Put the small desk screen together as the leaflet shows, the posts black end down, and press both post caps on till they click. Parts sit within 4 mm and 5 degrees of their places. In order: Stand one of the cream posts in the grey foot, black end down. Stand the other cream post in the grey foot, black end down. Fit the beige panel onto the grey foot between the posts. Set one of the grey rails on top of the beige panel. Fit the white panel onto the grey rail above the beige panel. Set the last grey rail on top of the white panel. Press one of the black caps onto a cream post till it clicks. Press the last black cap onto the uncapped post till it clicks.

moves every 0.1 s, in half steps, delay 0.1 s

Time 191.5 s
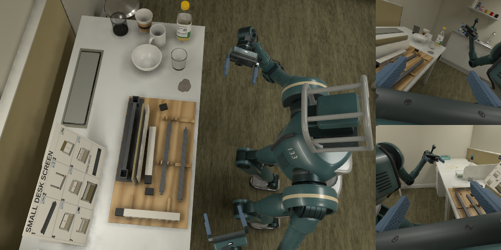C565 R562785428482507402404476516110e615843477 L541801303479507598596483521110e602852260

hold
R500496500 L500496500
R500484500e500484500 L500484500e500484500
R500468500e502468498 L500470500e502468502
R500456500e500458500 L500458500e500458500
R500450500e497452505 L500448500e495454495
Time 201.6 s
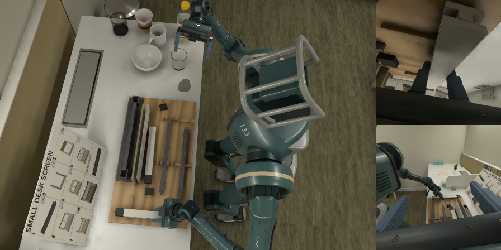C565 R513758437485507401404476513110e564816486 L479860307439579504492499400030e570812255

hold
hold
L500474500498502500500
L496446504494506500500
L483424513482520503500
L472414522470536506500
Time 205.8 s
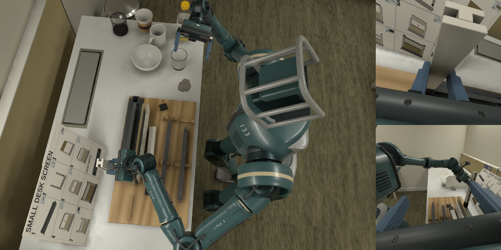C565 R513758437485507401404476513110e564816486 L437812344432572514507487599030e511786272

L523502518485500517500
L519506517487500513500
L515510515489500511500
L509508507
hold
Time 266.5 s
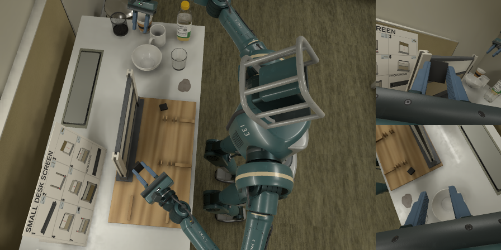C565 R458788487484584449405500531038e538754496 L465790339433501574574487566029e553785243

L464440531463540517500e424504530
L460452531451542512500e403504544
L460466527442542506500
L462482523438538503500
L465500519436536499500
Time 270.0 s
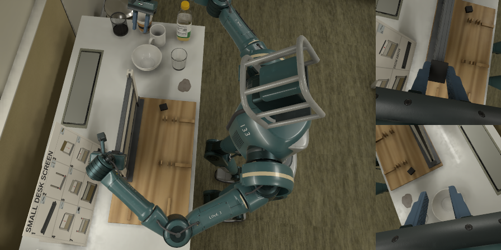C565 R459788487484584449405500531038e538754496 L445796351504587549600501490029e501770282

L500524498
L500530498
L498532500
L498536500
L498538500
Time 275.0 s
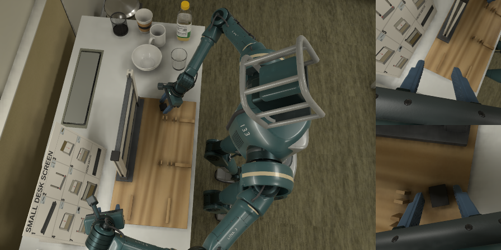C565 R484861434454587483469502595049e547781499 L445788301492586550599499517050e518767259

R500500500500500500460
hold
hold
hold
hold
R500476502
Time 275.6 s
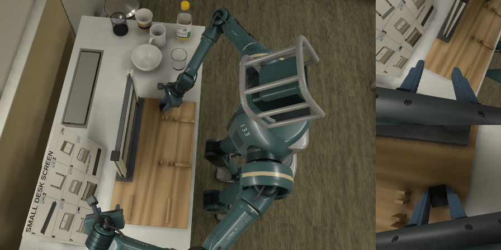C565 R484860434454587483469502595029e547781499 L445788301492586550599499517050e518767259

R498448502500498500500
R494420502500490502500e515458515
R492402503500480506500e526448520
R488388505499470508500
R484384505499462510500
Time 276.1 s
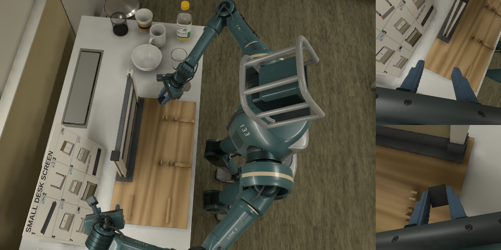C565 R483841435453586478459501591029e551773502 L445788301492586550599499517050e518768259

R478382504499458510500
R472382502497456510500
R466386501497454512500
R462388497497454512500
R456390497499454512500
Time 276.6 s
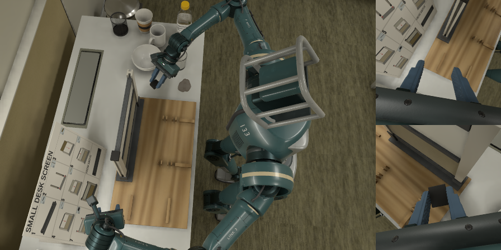C565 R475809436456580458426495568029e558764505 L445788301492586550599499517050e518768259

R450394500499452512500e459474485
R442404504497450512500
R439414511497448514500
R445440514497452514500
R453468516499462512500
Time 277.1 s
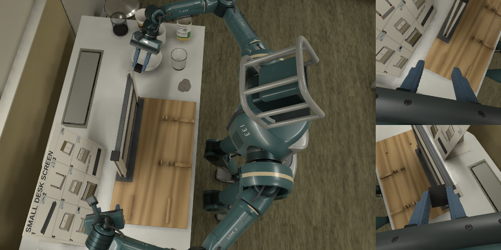C565 R460782437471574439405485528029e545758500 L445788301492586550598499517050e518768259

R465500513499474508500
R477524508500482506500
R488540505
R496540500500498502500
R500526500
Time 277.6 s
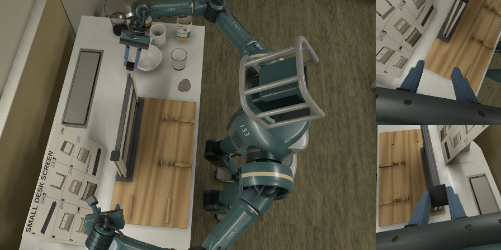C565 R453786440478572434403479509029e536761495 L445788301492586550599499517050e518768259

hold
hold
hold
R500502500
R500508498
R498510496502500500500
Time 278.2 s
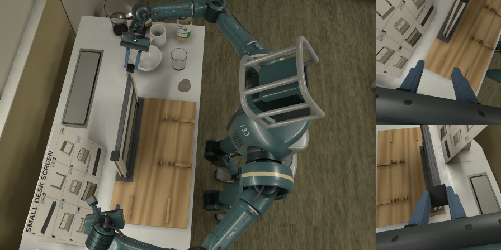C565 R453788440478572434403479510029e536761495 L445788301492586550599499517050e518768259

R498510496
R500510498
R500510500
R496506498
R491502493
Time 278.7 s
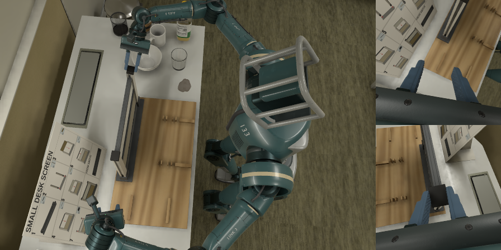C565 R452791439478573435403479509029e535762495 L445788301492586550599499517050e518768259

R491500493502500496500
R494502496509500489500
R498504496515500483500
R498504496519500481500
R498506498519500481500
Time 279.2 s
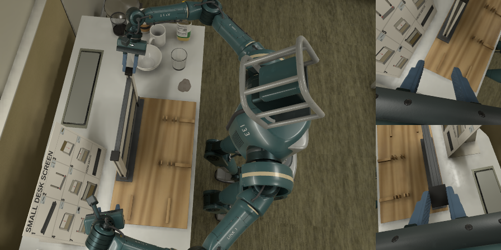C565 R451791438486579441401488508029e531760491 L445788301492586550599499517050e518768259

R500506498517500481500
R502508500513500485500
R502510502507500491500
R502510504502500498500
R502510504
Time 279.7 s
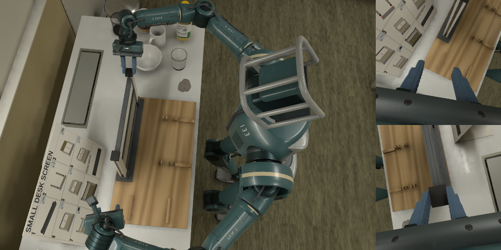C565 R451793438497587451400500507029e524757485 L445788301492586550599499517050e518768259

R502512502
R500516500
R500520500
R500526500
R500530500
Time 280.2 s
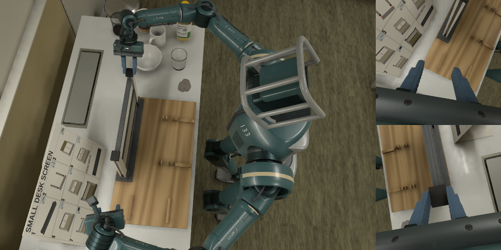C565 R451794438496586450400499507029e524757485 L445788301492586550599500517050e518768259

R500534502
R500538502e498506500
R500538500e498504500
hold
hold
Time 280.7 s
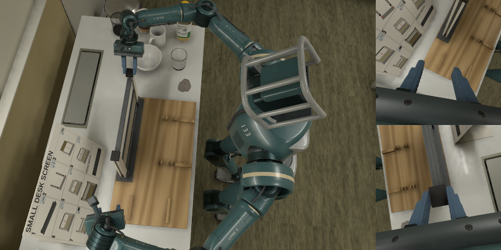C565 R451794438495586449400499507029e525757486 L445788301491586550599500517050e518768259

R498504502502500498500
hold
hold
hold
hold
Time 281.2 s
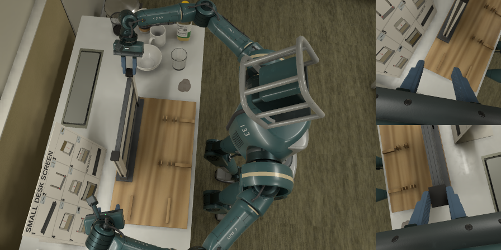C565 R451794438496586450400499507029e525757485 L445788301492586550599500517050e518768259

hold
R500504500502500498521 L500502500
hold
hold
hold
hold
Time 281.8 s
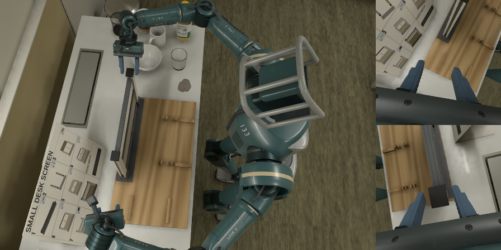C565 R451795438497587450400500507050e524756485 L445788301492586550599499517050e518768259

hold
R502486504
R505462512
R521444518500500500510
R546434521
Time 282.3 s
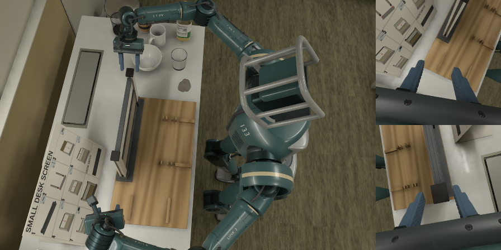C565 R453787440497587450400500507050e526754486 L445788301492586550599499517050e518768259

R572438523
R592450521
R589468515
R571482511
R544492505
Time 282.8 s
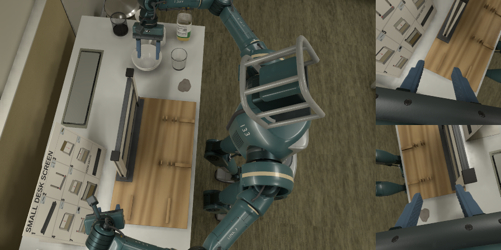C565 R475776445496587451400500507060e542752498 L445788301492586550599499517050e518768259

R518496501
hold
hold
hold
hold
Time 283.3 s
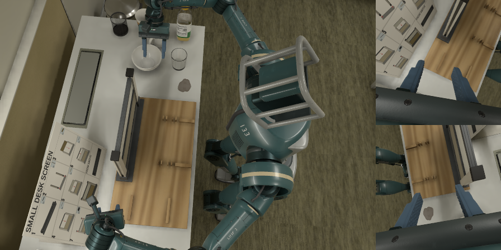C565 R477775445497587450400500507060e544752499 L445788301492586550599499517050e518768259

hold
hold
hold
hold
hold
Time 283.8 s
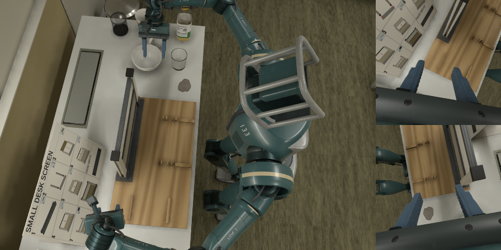C565 R477775445497587450400500507060e544752499 L445788301492586550599499517050e518768259

done
